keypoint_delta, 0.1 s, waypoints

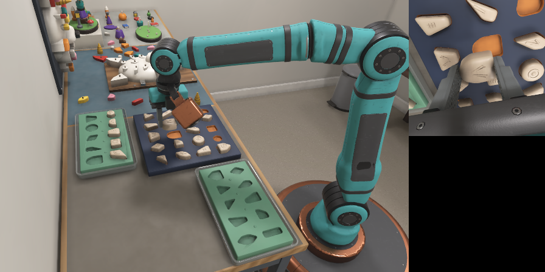R -80 590 780, 0 100 -1, 95 0 33, 43. Base. Camera 673, 4 64 77, 100 -6 0

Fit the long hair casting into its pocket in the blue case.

R514507509510501504492500497 B501499500
